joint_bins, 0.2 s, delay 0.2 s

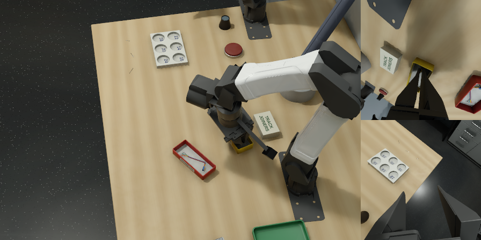R joints -44 -20 138 48 50 84, 312 -345 119, 58 33 -74, 74 -60 31, 75. L joints 32 -13 139 51 68 -30, 182 174 25, -14 -34 -93, 87 40 -28, 7. Camera 420 1035 1223, -6 -62 -78, -99 11 -1

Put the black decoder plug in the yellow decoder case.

128 128 128 128 128 128 255 128 128 128 128 128 128 13
